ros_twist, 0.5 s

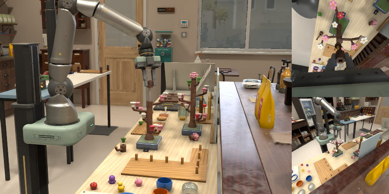R 456 32 293, 17 -28 -94, 87 49 1, 26. Camera 740 -1422 526, -20 96 -19, 98 20 0

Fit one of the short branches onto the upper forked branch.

twist: {linear: {x: 0.000, y: 0.000, z: -0.080}, angular: {x: 0.00, y: 0.00, z: 0.00}}
gripper: {position: 0.021}
